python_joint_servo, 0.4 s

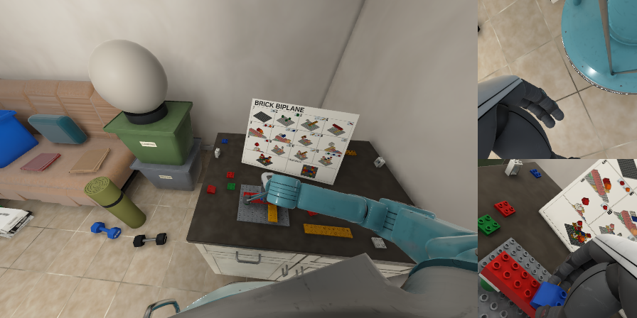R joints 28 41 -57 129 7 -98 79, 381 -189 981, 0 1 -100, 95 -32 0, 25, tips 16 26 124, 20 66 125, 4 66 125. L joints -16 6 -7 28 0 -16 7, -75 280 557, -69 6 -72, -73 -3 69, 52, tips 15 -13 124, 21 -80 125, 4 -80 125. Torso joints 444. Base. Head -14 47. Camera 107 -20 1500, 66 -17 -73, -25 -97 0
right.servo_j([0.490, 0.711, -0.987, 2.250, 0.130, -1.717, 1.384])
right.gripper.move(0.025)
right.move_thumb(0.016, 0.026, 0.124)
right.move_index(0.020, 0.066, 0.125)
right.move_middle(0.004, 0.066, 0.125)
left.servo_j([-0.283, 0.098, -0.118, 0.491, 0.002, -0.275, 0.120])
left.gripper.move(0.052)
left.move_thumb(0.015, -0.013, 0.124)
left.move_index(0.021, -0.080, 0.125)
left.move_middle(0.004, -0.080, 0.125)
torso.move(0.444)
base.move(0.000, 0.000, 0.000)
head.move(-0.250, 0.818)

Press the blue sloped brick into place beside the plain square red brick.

right.servo_j([0.471, 0.707, -1.001, 2.209, 0.106, -1.673, 1.390])
right.gripper.move(0.010)
right.move_thumb(0.017, 0.057, 0.112)
right.move_index(0.020, 0.045, 0.118)
right.move_middle(0.004, 0.056, 0.121)
left.servo_j([-0.287, 0.098, -0.117, 0.504, 0.001, -0.286, 0.121])
left.move_middle(0.004, -0.081, 0.125)
